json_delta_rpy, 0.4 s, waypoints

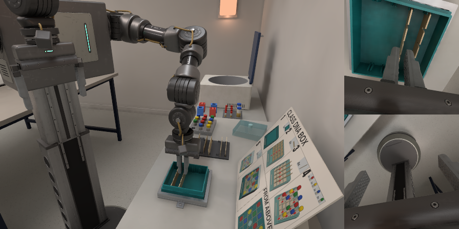R 381 -160 1242, 0 0 -100, -8 -100 0, 110. L 533 127 927, 0 -1 -100, -91 -41 0, 10. Base. Camera 895 -341 1391, -60 70 -39, 76 65 -3

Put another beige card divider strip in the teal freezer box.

{"right": {"position": {"x": -0.5, "y": 0.2, "z": 0.1}}, "left": {"position": {"x": -79.0, "y": 115.9, "z": 9.3}, "rotation": {"roll": 0.1, "pitch": 0.1, "yaw": 0.1}}}
